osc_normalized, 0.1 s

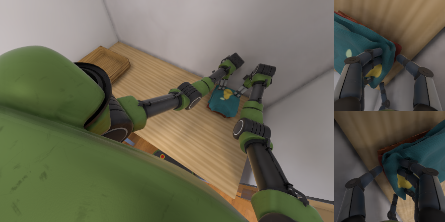R 767 -124 73, -14 12 -98, -97 17 16, 34, tips 0 -24 145, 12 30 146, -12 24 146. L 756 2 73, -12 -16 -98, 91 37 -17, 31, tips 0 25 146, 12 -23 146, -12 -23 146. Base. Camera 89 34 734, 38 25 -89, 55 -84 0

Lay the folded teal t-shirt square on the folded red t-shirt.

[0.009, 0.001, 0.003, 0.007, -0.023, 0.001, 0.46, 0.000, 0.000, 0.000, 0.000, -0.006, -0.001, 0.000, 0.000, 0.000, 0.008, 0.005, 0.000, 0.009, -0.018, 0.000, 0.51, 0.000, 0.000, 0.000, 0.000, 0.000, 0.000, 0.000, 0.000, 0.000, 0.000, 0.000, 0.000]
